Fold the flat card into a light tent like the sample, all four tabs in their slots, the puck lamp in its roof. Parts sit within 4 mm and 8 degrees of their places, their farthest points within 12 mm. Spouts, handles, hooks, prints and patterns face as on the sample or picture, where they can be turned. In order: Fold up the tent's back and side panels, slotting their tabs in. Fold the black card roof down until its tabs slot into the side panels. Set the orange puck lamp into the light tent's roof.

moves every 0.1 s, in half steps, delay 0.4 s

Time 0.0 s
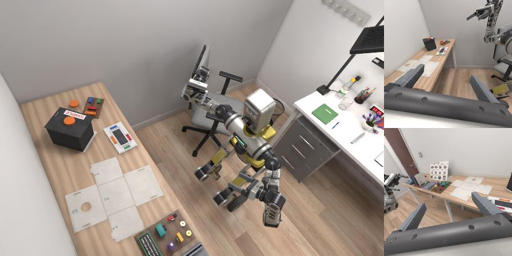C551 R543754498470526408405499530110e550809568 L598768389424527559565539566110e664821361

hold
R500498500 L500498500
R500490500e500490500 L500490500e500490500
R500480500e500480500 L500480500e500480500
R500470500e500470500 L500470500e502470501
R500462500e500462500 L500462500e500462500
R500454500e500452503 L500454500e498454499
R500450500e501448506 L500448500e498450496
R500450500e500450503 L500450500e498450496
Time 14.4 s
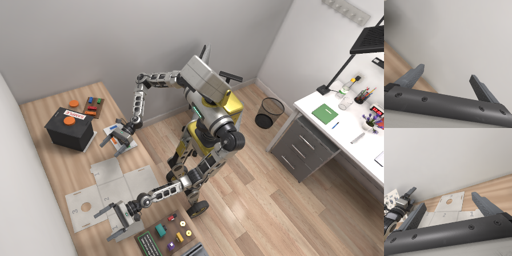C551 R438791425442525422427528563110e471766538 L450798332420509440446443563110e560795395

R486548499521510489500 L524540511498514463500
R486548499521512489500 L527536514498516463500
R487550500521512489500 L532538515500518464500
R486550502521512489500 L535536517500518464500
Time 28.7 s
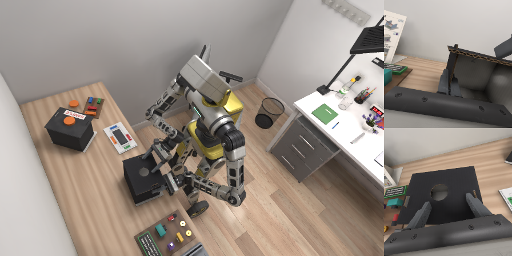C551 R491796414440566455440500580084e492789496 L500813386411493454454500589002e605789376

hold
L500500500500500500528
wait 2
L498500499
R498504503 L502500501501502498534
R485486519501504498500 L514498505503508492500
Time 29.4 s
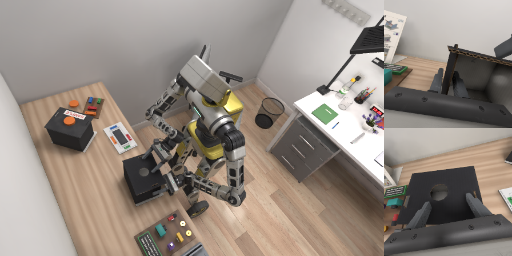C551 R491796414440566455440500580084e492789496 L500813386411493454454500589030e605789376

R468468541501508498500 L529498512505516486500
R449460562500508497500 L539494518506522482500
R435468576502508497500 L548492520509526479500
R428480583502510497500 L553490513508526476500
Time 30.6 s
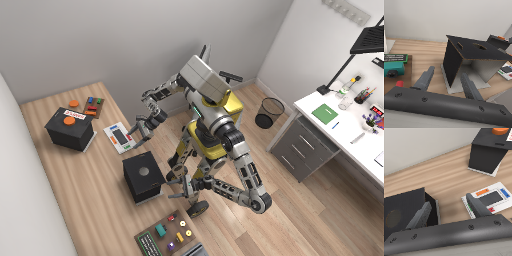C551 R462790450435570471459500591084e482783528 L523808383407534487486500599064e622749355

R432512594500528497500
R432514594500530497500
R435514594501530496500
R435514594502528497500 L500500500
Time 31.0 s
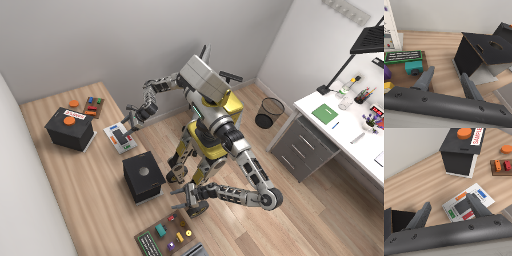C551 R448792470432572485478500598084e484777545 L526806371413547489488500599064e623733352

R435514594501526498500
R435516594500526497500e515464542
R436516592500526497500
R437518593500524497500
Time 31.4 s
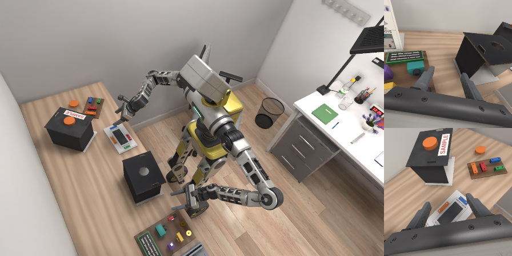C551 R433795489433574500499500600084e487768559 L526806370412547489488500599064e623733352

R437520593500522497500
R439522592500520497500
R442524591501520498500
R442526591500516500500
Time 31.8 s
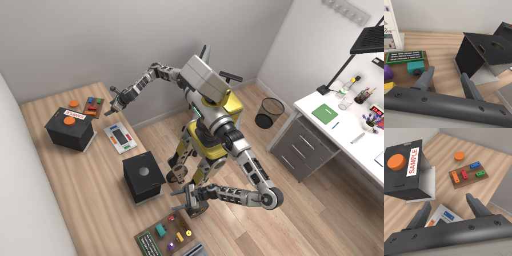C551 R420798509435575512518500598084e489760567 L526806370412547489488500599064e623733352

R444532591500512500500
R444536591e505500504
R447540588500502500500
R448544586500502500500
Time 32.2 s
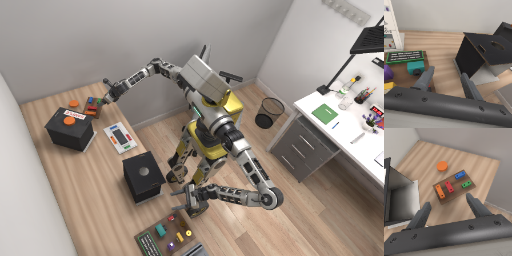C551 R407804529439576520531500595084e490755570 L526806370412547489488500599064e623733352

R452546582
R460544565500504500500
R471536543500506500500
R485520519
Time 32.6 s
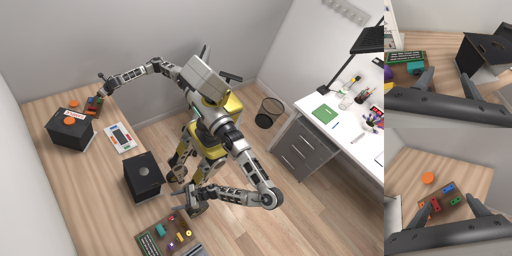C551 R395812548440576522535500594084e490756570 L526806371412547489488500599064e623733352

hold
hold
hold
B502500500
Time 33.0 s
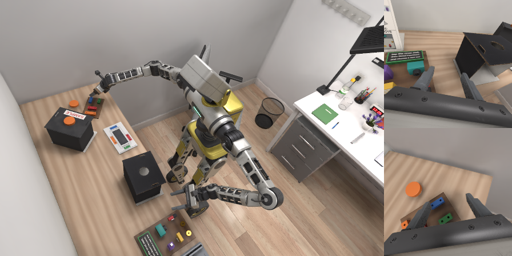C551 R389819559440577524538500593084e489760566 L526806370412547489488500599064e623733352

B511500503
B526500508
B541500513
B548501515
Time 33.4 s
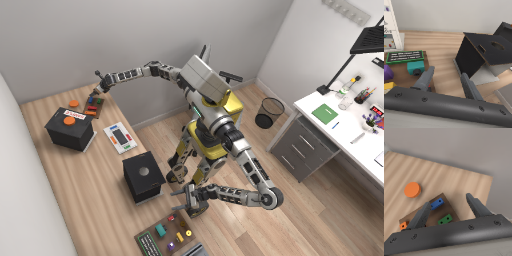C551 R389819559440576524538500593084e488760566 L526806370412547489488500599064e622733352

B546501514
R502500501 B535501510
B518500505
hold
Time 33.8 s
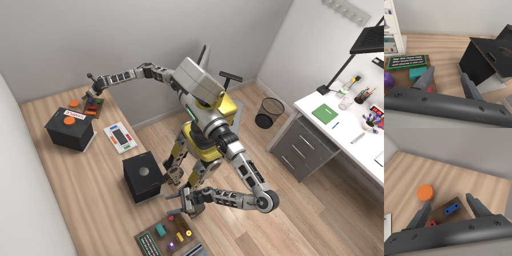C551 R373819545440576522534500594084e473760556 L516806361413547486484500599064e614733346

hold
hold
hold
hold
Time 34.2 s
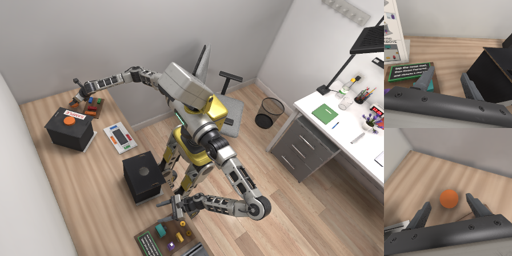C551 R363819536439577521533500594084e463761549 L510806355413547485482500598064e608733342

hold
R490518502
R478536504
R475546505
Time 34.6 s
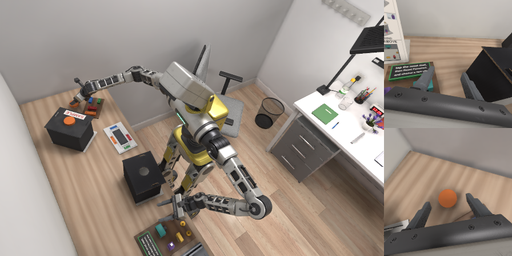C551 R364819537439576521533500594084e463760549 L511806356413547485482500598064e608733342

R475542505500498500500
R479534503
R486524501
R493514502
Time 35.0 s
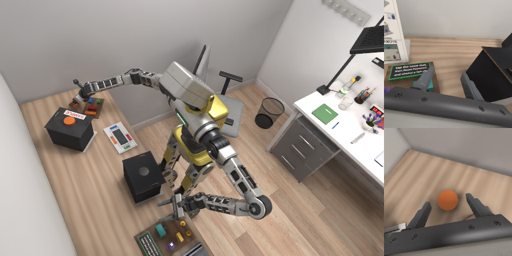C551 R360825537439577521533500594084e461765544 L510806356413547485482500598064e608733342

R499504502
R500500500
R500500500500500500460
R500500500500500500460
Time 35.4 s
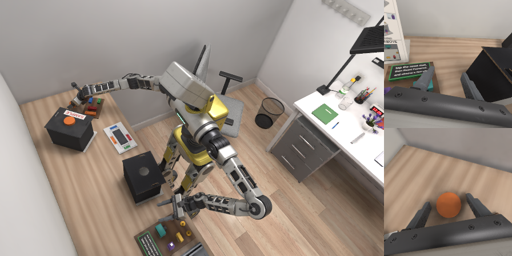C551 R357831538439577521532500595084e459768538 L510806356413547485482500598064e608733342

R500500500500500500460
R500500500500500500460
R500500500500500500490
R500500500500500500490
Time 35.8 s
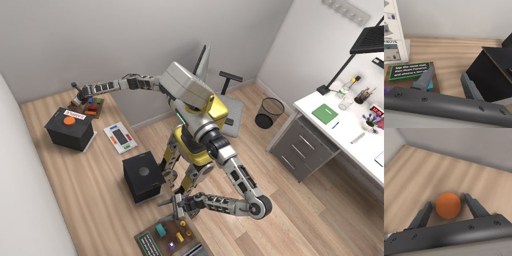C551 R357831538439577521532500595056e459768538 L510806356413547485482500598064e608733342

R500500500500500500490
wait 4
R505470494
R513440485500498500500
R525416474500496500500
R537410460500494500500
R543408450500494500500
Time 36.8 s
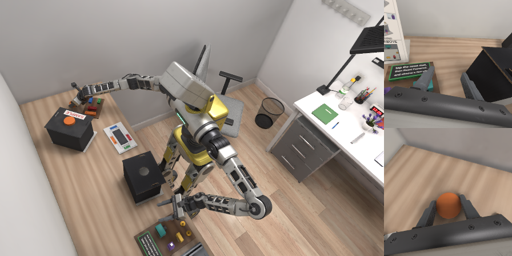C551 R357829537439577521532500595055e459767540 L510806356413547485482500598064e608733342

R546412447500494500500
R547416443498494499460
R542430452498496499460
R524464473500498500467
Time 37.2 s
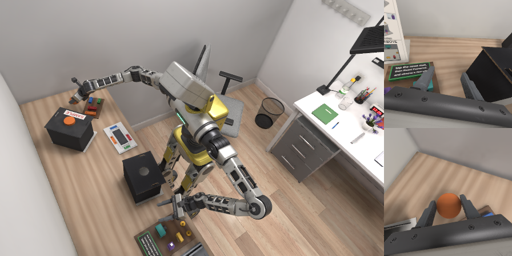C551 R364810530438576519528500596048e462757551 L510806356413547485482500598064e608733342

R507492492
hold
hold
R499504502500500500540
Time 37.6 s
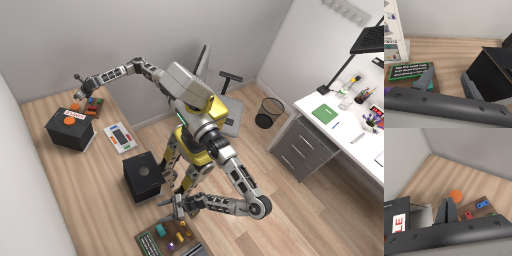C551 R372797520437576517526500597000e464748555 L511806356413547485482500598064e608733342

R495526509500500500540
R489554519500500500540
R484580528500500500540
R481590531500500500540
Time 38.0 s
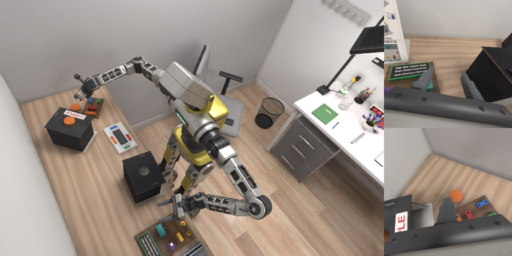C551 R372797520437576517526500597000e463748555 L511806356413547485482500598064e608733342

R484582528501500498514
R487560521
R494532510500500500500
hold
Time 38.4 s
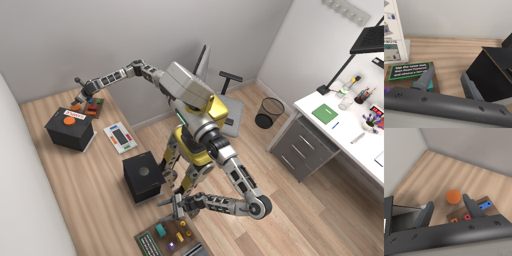C551 R369812526438576516526500597080e464755553 L511806356413547485482500598064e608733342

hold
hold
R490516502
R482532506
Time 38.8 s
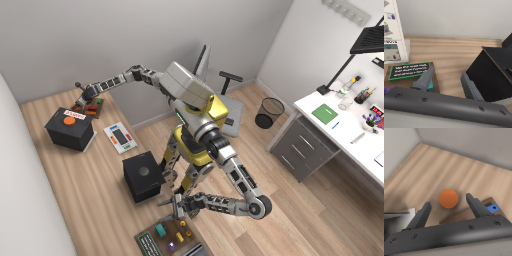C551 R367820528438577517526500597084e464760550 L511806356413547485482500598064e608733342

R479540506
R479538506
R482532503
R487522502
R493510502
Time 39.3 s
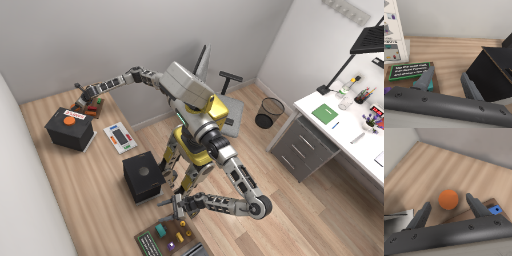C551 R365825529438577517526500597084e463764547 L510806356413547485482500598064e608733342

hold
hold
R500500500498500499460
R500500500498500499460
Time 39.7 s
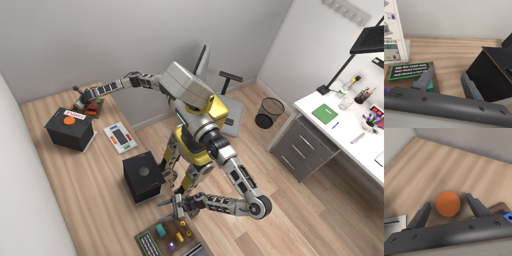C551 R362831530438577517526500597084e461767542 L510806356413547485482500598064e608733342

R500498500500500500460
R500498500500500500490
R500500500500500500490
R500500500500500500490
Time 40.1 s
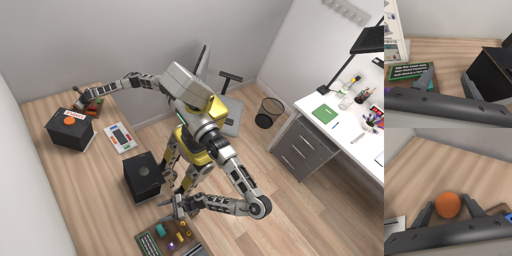C551 R361831530438577516526500597056e461767542 L510806356413547485482500598064e608733342

R500500500
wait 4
R504470495500498500500
R510440488500496500500
R521416479500494500500
R532408469500490500500
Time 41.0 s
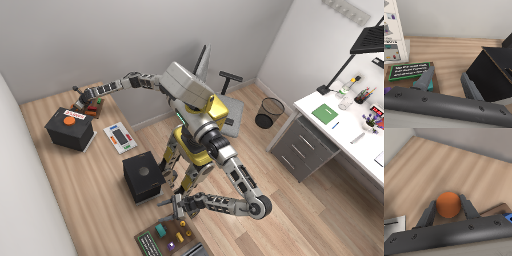C551 R361831530438577516525500597056e461767542 L510806356413547485482500598064e608733342

R537402463501488498500
R540404460500488497500e508434536
R542410454498486499500
R546416447498484499500
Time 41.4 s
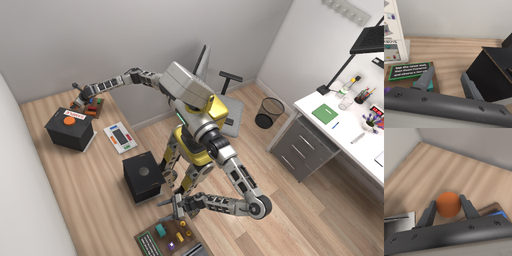C551 R365818527437577514522500598056e463757551 L510806356413547485482500598064e608733342

R552426434500482500500
R557440425500480500500
R561454418498478499500
R562462416498478499500
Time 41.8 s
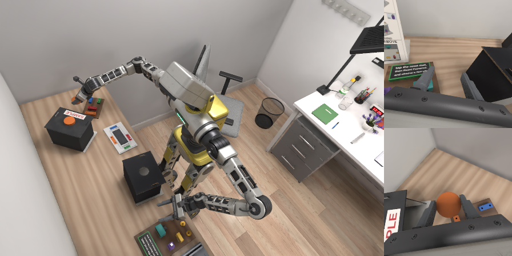C551 R373798518437577508513500599056e464742558 L510806356413547485482500598064e608733342

R563470412500478500500
R563478409500478500500
R563484406500476500500
R563488406500476500500
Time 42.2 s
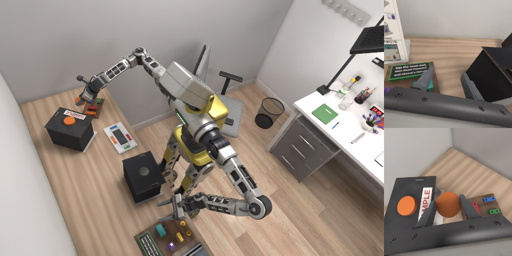C551 R386786502437577499498500600056e464734559 L510806356413547485482500598064e608733342

R563490406499478502500
R564492407499478502500
R566494409500476500500
R567496407500476500500
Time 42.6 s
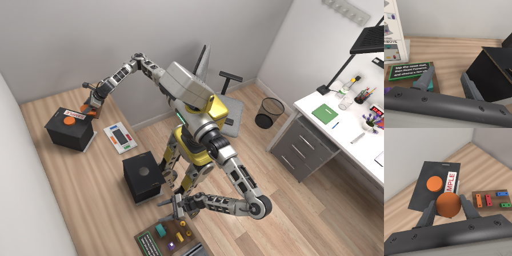C551 R399781482438577488481500598056e461748553 L510806356413547485482500598064e608733342

R569498409500476500500e476556427
R572498411500476500500e479550421
R573500415500476500500e483542422
R576500415497476500500e486536422
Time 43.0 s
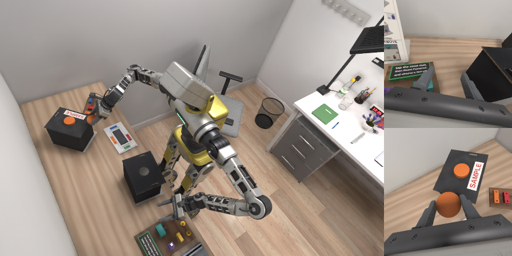C551 R413780463440577478465500594056e456761541 L511806356413547485482500598064e608733342

R581502419498476499500e490534420
R582504423500476500500
R587506427500476500500
R592508434498476499500
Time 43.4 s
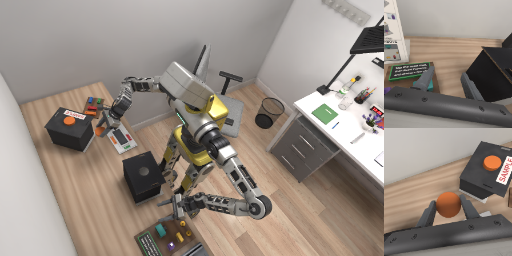C551 R428780444444577468449499586056e452770524 L510806356413547484482500598064e608733342

R596510441498476499500
R598512445500476500500e519526426
R600516449500476500500e526526427
R600520449500476500500e529524430
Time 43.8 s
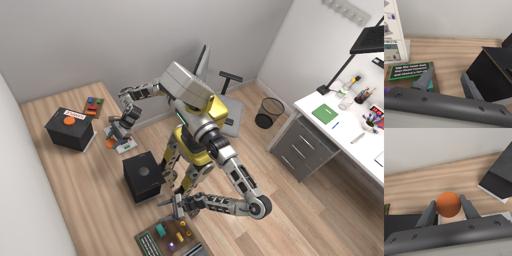C551 R446780428451576458435500576056e451776507 L510806356413547485482500598064e608733342

R597522446501478498500
R592524445501478498500
R572526451498482499500
R548524460498486499500
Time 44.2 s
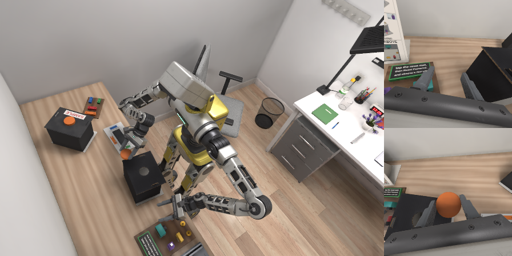C551 R467783416459576450423500563056e456781491 L511806356413547485482500598064e608733342

R525516477
R509504492500496500500
R500500500
hold
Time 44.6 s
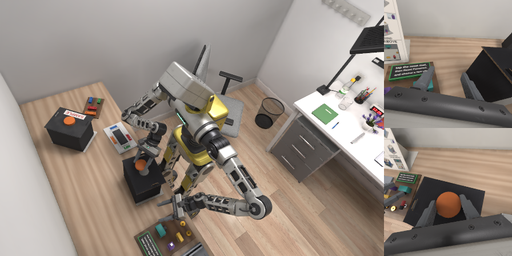C551 R485789405467577445415500552056e461783481 L511806356413547485482500598064e608733342

hold
R497508503500498500500
R498518506500494500500
R498520506
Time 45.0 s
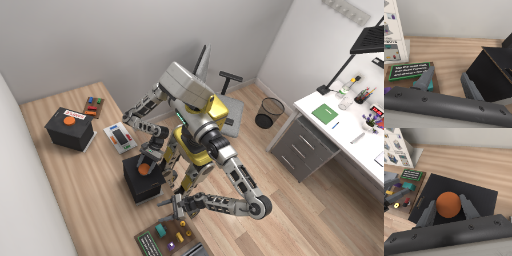C551 R487790403468577444413500549056e461783480 L510806356413547485482500598064e608733342

R500518503
R500518500
R500516500
R500510500
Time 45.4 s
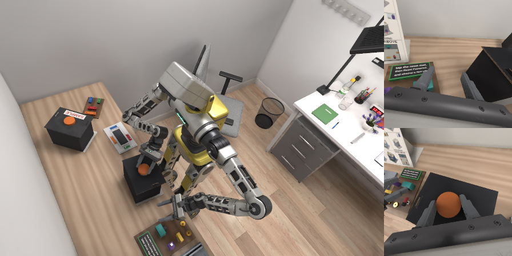C551 R486792404470577443412500547056e461784483 L510806356413547485482500598064e608733342

hold
hold
R500502500502500501520
hold
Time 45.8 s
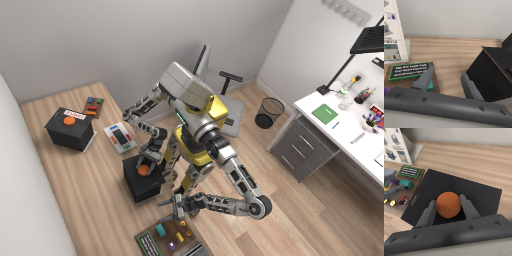C551 R486796404470577443412500547056e461784485 L510806356413547485482500598064e608733342

hold
hold
R499488502e504502498
R497468503
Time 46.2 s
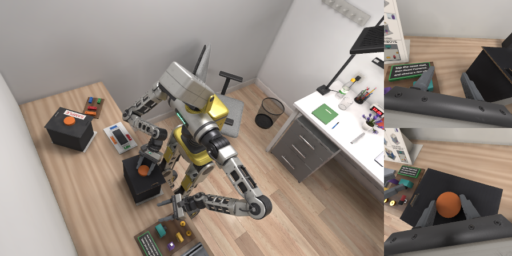C551 R486796404470577444412500547076e461784485 L511806356413547485482500598064e608733342

R495446506497502500500
R489432509496504502500
R481430516493510505500
R476440522488516508500
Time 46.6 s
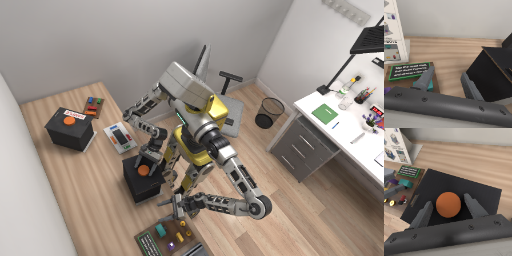C551 R486793405469577444412499547076e461784484 L510806356413547485482500598064e608733342

R475456523485516508500
R479468519488514508500
R487480512493510505500
hold
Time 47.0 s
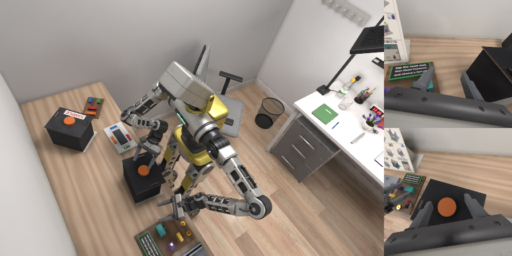C551 R483779408463572442415500553076e459780479 L511806356413547485482500598064e608733342

R497498500
hold
hold
hold
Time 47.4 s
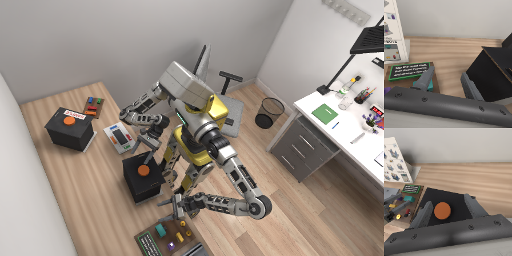C551 R480775411457568440419500559076e457779480 L511806356413547485482500598064e608733342

hold
hold
hold
hold
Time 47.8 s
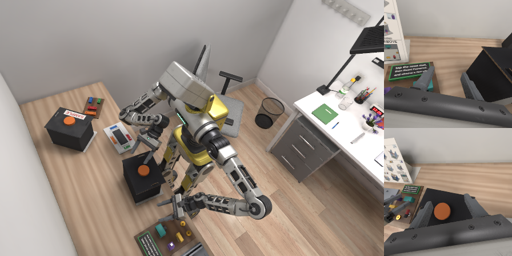C551 R479775410457568440419500559076e457779480 L510806356413547485482500598064e608733342

hold
hold
hold
hold
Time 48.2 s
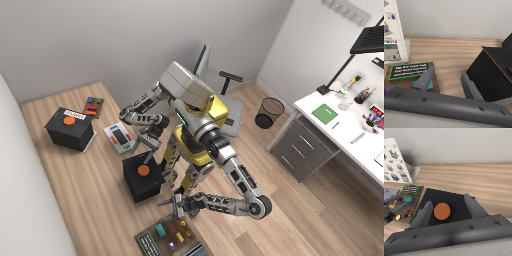C551 R479775410457568440419500559076e457779480 L510806356413547485482500598064e608733342

hold
hold
hold
hold
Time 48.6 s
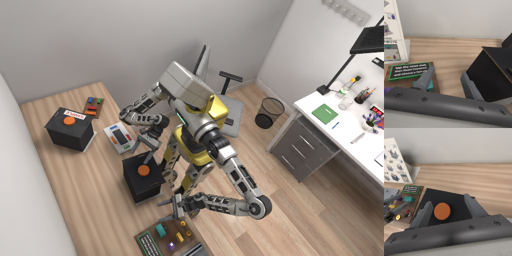C551 R479775410457568440419500559076e457779480 L510806356413547485482500598064e608733342

done
